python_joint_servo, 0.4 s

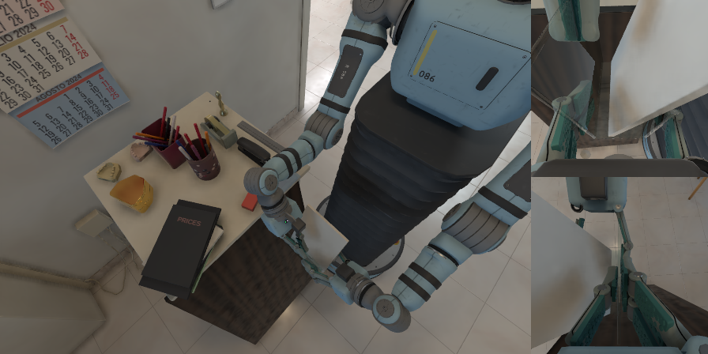R joints 34 -5 73 31 -101 104, 470 -43 981, 3 57 -82, 100 -7 0, 4. L joints 37 -3 35 55 -82 -106, 440 0 907, -7 -83 -56, -100 8 1, 70. Torso joints 488. Camera 624 60 1661, -31 -41 -86, -71 70 -8
right.servo_j([0.589, -0.096, 1.269, 0.538, -1.754, 1.819])
right.gripper.move(0.004)
left.servo_j([0.638, -0.044, 0.614, 0.952, -1.429, -1.852])
left.gripper.move(0.070)
torso.move(0.488)

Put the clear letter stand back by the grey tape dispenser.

right.servo_j([0.588, -0.097, 1.271, 0.534, -1.756, 1.816])
right.gripper.move(0.000)
left.servo_j([0.627, -0.045, 0.641, 0.949, -1.438, -1.839])
left.gripper.move(0.096)
